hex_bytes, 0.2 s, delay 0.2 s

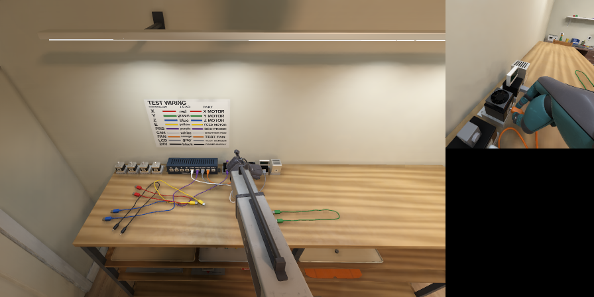R 166 809 775, -2 86 50, 100 0 4, 0, tips 13 38 122, 16 60 122, 7 33 70, -8 29 64, -17 31 56. Base. Camera 1704, 0 64 77, 100 0 0

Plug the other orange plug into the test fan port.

810805805800800800FFF81B8127E780C7EB7F4800800800800800800800800800800800800
